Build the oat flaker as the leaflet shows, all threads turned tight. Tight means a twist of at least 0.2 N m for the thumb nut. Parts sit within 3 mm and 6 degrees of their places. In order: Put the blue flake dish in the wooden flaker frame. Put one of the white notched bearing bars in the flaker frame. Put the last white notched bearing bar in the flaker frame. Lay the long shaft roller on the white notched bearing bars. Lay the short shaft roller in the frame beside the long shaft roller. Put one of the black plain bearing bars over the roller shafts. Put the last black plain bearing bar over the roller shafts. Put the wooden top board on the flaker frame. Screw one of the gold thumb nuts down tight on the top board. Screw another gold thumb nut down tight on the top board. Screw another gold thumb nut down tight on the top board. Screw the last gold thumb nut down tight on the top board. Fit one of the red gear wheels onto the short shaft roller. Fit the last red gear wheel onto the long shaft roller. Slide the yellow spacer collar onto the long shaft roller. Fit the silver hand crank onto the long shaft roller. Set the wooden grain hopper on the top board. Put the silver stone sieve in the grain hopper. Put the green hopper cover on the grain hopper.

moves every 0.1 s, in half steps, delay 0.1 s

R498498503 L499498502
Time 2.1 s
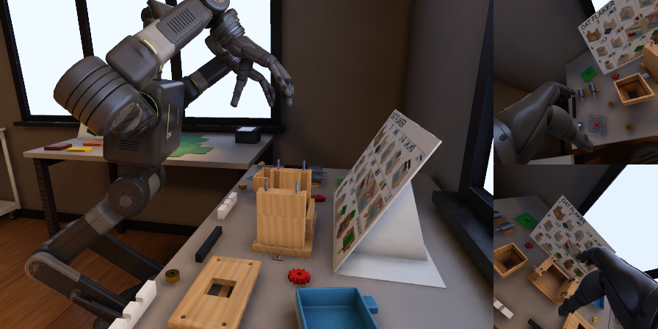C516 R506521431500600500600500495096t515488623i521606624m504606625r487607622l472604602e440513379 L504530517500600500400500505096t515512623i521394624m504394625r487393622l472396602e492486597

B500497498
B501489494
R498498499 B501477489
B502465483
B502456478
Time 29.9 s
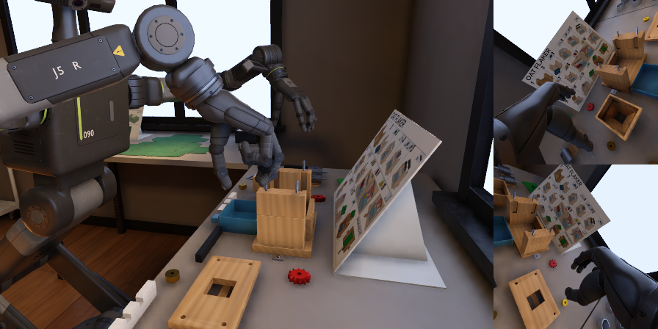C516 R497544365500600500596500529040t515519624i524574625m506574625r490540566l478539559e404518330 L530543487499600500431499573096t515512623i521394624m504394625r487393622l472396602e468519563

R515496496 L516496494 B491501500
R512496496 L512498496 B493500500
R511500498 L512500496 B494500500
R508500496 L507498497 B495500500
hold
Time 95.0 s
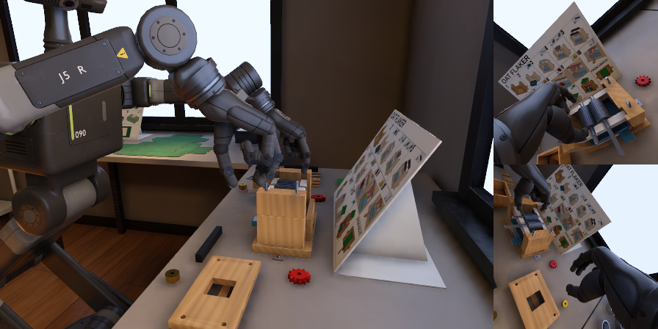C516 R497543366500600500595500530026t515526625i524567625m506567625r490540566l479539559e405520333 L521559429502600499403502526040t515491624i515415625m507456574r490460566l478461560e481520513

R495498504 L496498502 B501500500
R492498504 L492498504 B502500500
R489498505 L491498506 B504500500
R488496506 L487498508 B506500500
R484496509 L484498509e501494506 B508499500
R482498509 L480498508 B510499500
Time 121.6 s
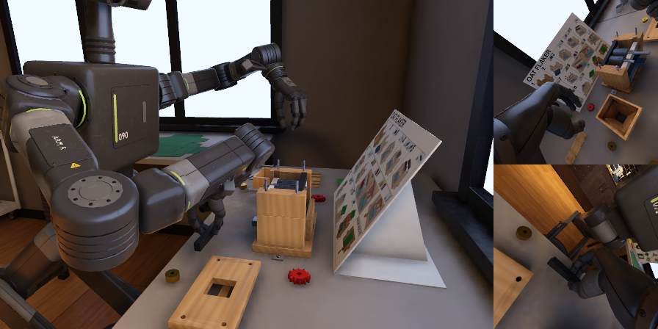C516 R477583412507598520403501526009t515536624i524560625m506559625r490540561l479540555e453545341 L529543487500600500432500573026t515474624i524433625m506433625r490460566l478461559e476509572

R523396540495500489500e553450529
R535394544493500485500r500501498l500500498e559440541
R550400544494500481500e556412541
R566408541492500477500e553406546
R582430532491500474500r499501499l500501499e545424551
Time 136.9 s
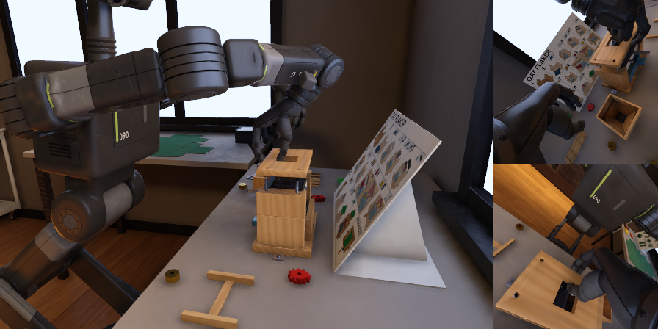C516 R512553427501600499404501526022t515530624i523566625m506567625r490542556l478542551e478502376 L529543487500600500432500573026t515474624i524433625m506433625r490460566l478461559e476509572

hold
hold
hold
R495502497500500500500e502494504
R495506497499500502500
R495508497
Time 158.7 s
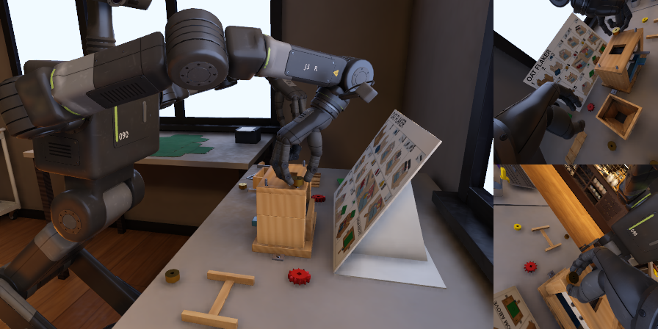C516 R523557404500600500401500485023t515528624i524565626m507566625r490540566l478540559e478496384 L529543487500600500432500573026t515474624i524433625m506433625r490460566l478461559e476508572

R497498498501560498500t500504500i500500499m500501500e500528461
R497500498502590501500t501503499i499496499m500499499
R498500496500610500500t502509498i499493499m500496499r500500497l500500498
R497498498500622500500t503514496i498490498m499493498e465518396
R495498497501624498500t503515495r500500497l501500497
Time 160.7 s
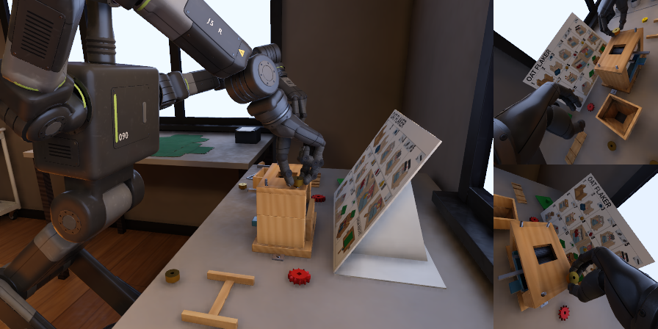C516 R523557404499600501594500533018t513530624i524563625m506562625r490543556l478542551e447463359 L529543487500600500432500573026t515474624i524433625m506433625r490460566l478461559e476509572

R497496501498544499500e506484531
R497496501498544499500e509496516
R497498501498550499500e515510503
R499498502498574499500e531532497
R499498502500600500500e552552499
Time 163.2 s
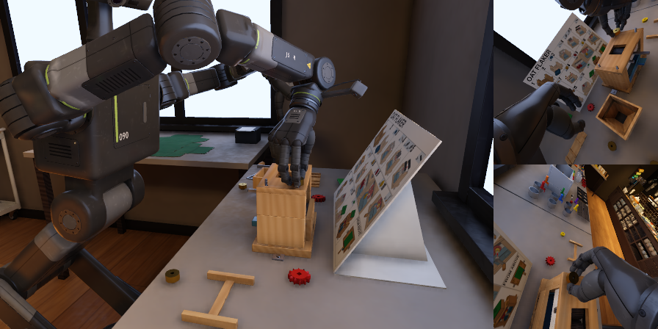C516 R523556404500600500461500408022t515528624i524566626m506565625r490543556l478542551e474486382 L529543487500600500432500573026t515474624i524433625m506433625r490460566l478461559e476508572

R498498499500380500500t500497500i500503500m500503500
R497498498500378500500
R497496498500376500500
R497498498500378500500m500501500r500499502l500499501
R496498499500376500500r500498506l501498505e445502404
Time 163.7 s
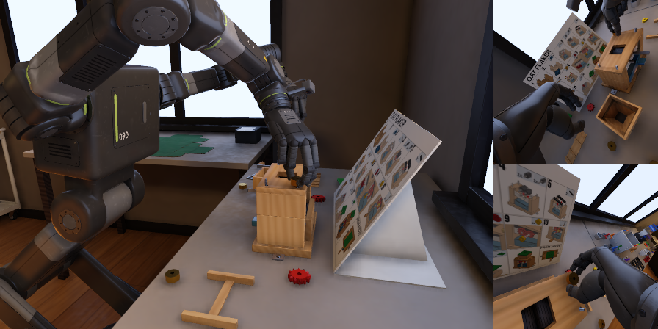C516 R523556404500600500564500423028t515525624i524569626m506568625r490543556l478542551e464480362 L529543487500600500432500573026t515474624i524433625m506433625r490460566l478461559e476509572

R496498499500378500500m500501500r500498504l500498504
R497498498501384498500r500497504l501498506e441522410
R497500498501390498500r500499505
R499498497500402500500l501499504
R499498497500416500500
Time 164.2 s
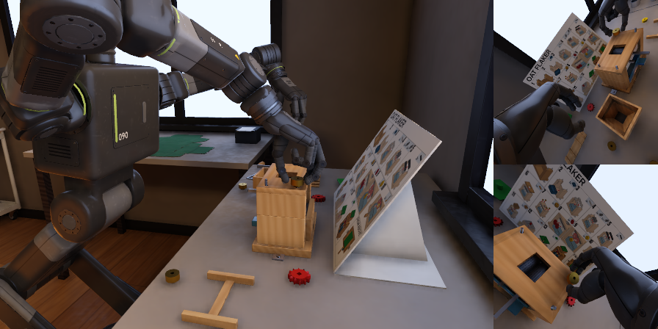C516 R523556404500600499599500512029t515525624i524569626m506569625r490540564l479539558e450486341 L529543487500600500432500573026t515474624i524433625m506433625r490460566l478461559e476509572

R499498497502422501500r500500502
R499500497502424501500r500500501
R499498497501424498500
R497500498501426498500
R497500498500424500500
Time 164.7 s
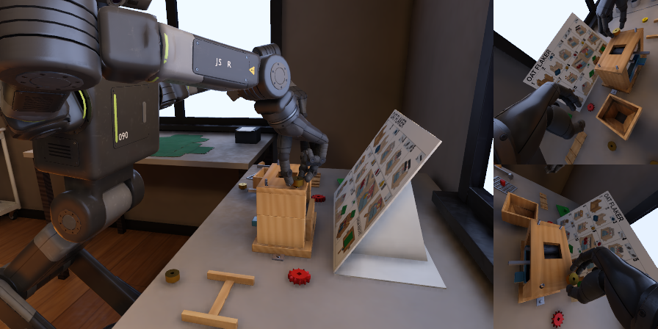C516 R523556404500600500570500572029t515525624i524569626m506569625r490540566l479539559e449498335 L529543487500600500432500573026t515474624i524433625m506433625r490460566l478461559e476509572

R498498499500414500500
R498498499498404499500
R498500499498394499500e560540547
R497498501500386500500
R499498502500378500500e577514590
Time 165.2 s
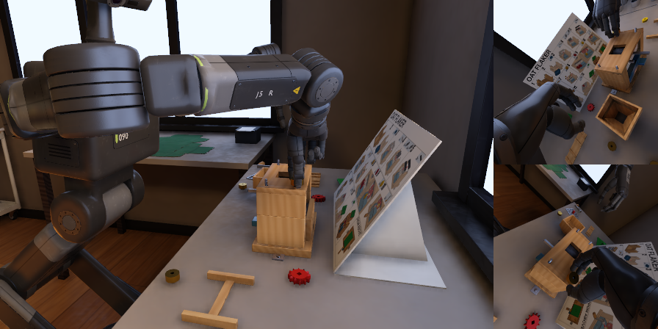C516 R523556403500600500490500599029t515525624i524569626m506569625r490540566l479539559e462511343 L529543487500600500432500573026t515474624i524433625m506433625r490460566l478461559e476509572

R499498502500376500500
R497498501498380499500
R497500501497384501500e556498609
R498498499497394501500e542468602
R498498499496408499500e525438590
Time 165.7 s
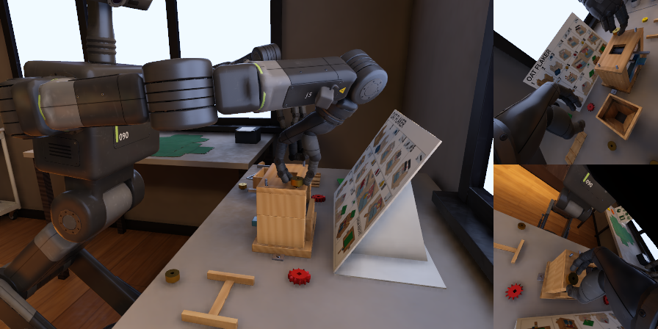C516 R523557404499600501409499542029t515525624i524569626m506569625r490540566l479539559e477510369 L529543487500600500432500573026t515474624i524433625m506433625r490460566l478461559e476509572

R498496496497420498500e513430577
R498498496498426499500e503444566
R498500496498428499500e504460554
R499498497500434500500
R499498497500458500500
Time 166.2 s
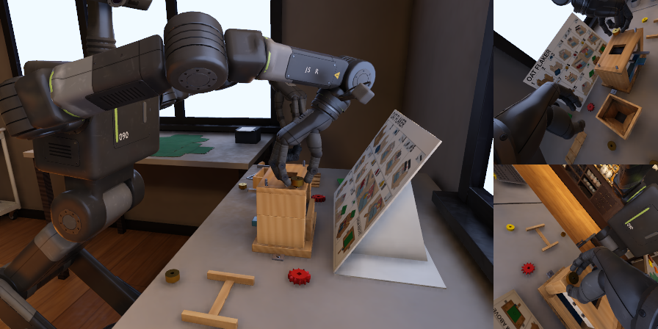C516 R523557404500600500403500477029t515525624i524569626m506569625r490540566l479539559e478496384 L529543487500600500432500573026t515474624i524433625m506433625r490460566l478461559e476508572

R497500498500484500500
hold
hold
hold
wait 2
R499498502
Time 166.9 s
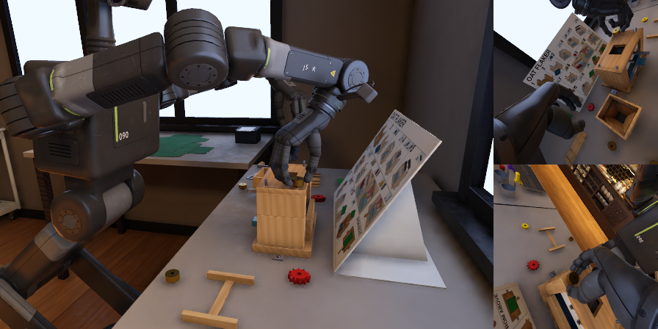C516 R523557404500600500404500471029t515525624i524569626m506569625r490540566l479539559e478496384 L529543487500600500432500573026t515474624i524433625m506433625r490460566l478461559e476508572

hold
hold
hold
R496496495500506500500t500503500i500496500m500498500
R497496493501514498500t500505500i500494500m500495500
R497496493501534498500i500494500
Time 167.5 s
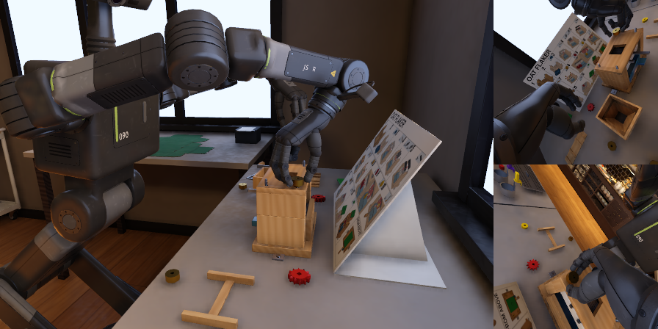C516 R523557404500600500404500473026t515527624i524567626m506568625r490540566l479539559e478497383 L529543487500600500432500573026t515474624i524433625m506433625r490460566l478461559e476508572

R498498496500556500500t500504500m500495500
R497500498500584500500t501500500m501500500
R497500498501604498500t502507498i499495498m500497498r500501499
R498498496501616498500t503513496i498492497m500494497r500500497l500500498e476516408
R497498498503616499500t503518495i498491497m499491497l501500497
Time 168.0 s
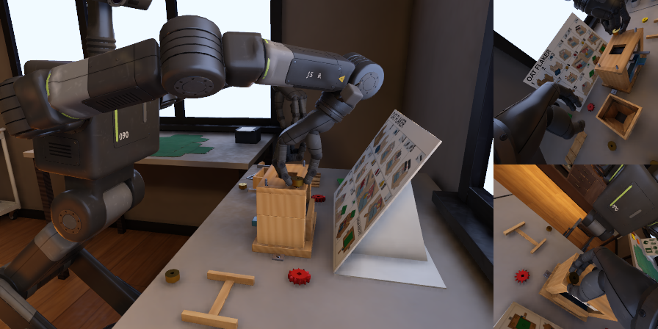C516 R523557403501600499408501539020t515530624i524563626m506565625r490540565l479539559e475500370 L529543487500600500432500573026t515474624i524433625m506433625r490460566l478461559e476508572

R497498501503618499500m499491497r500500497e450524385
R498496499501620498500t502515496r500500497l501501497
R498496499501618498500t501512496i499493498m500493497r500500497
R498496499501616498500t500510497r500500497l500500498
R498496499501614498500t500512496r500500497l500500498e428460436
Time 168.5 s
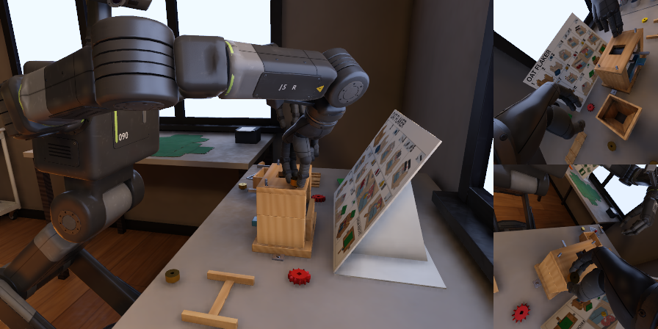C516 R523557403500600499488501599018t516531624i524563625m506565625r490540561l479540555e459501343 L529543487500600500432500573026t515474624i524433625m506433625r490460566l478461559e476509572

R499496497501610498500t500515496i498491498m500491497l500500498e437436464
R499496497501600498500r500501498l500501498
R501498498501590498500e464406517
R501498498499582497500t500515495l500501499
R499498497499568497500t500516495i499493498m499492497r499501499l500501499
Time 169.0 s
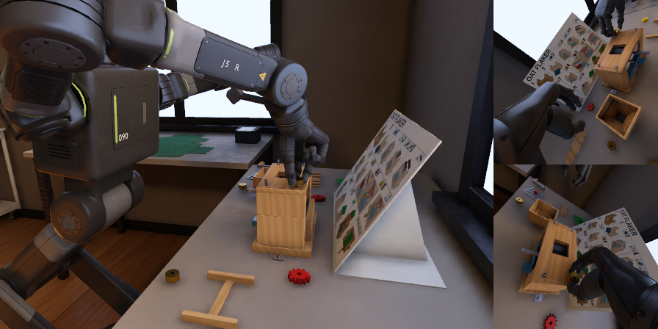C516 R523557404499600500570500572018t515530624i524562626m507564625r491541558l479540552e448480343 L529542487500600500432500573026t515474624i524433625m506433625r490460566l478461559e476508572

R499498497499554497500
R499498494500546500500t501514496i499495498m499494497l500501499e497420581
R499498494499544502500t501515495i498494498m500493497r500501499e500450560
R499498494499544502500t501516495m500492497e502472540
R499498494500550500500i498493498r500502499e505486528
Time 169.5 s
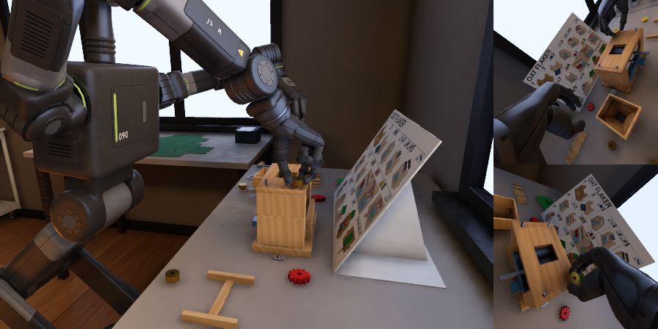C516 R523557404500600500594500534018t515530624i524562626m506564625r490542556l478542551e447463359 L529543487500600500432500573026t515474624i524433625m506433625r490460566l478461559e476509572

R499498494500562500500e510496517
R499498494498572499500e520512506
R499498494498582499500e532528503
R501498496498598499500e550544508
R499498494500612500500e562550526
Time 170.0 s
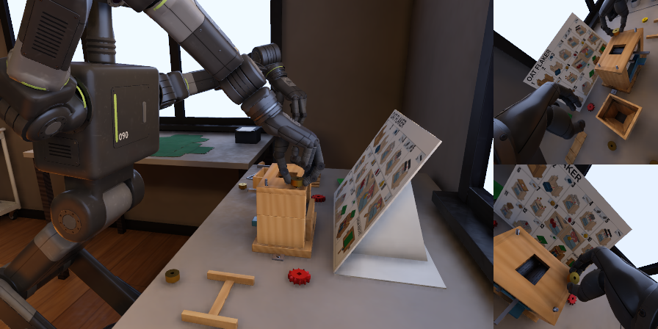C516 R523557404500600500597500474018t515530624i524562626m506564625r490543556l478542551e454467362 L529543487500600500432500573026t515474624i524433625m506433625r490460566l478461559e476509572

R499496494500618500500e567554537
R498498496500618500500e571572535
R496498495499620502500e568574542
R496498495501620503500
R495498497501620503500e541534567
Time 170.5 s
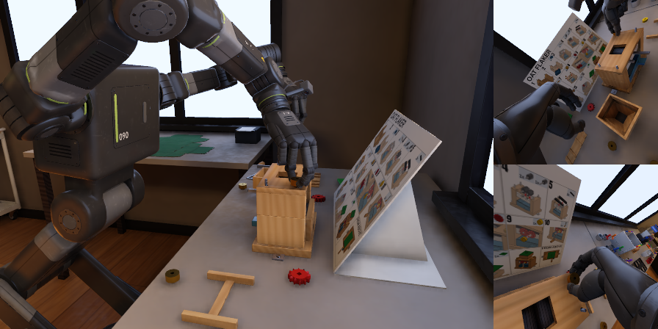C516 R523557404501600500527500404018t514529624i523561625m506564625r490543556l478542551e470483372 L529543487500600500432500573026t515474624i524433625m506433625r490460566l478461559e476509572

R495498497501620503500
R494498498501620503500e531540553
R494498498502610501500
R493498500502584501500e513512538
R493498500501562503500e502482557
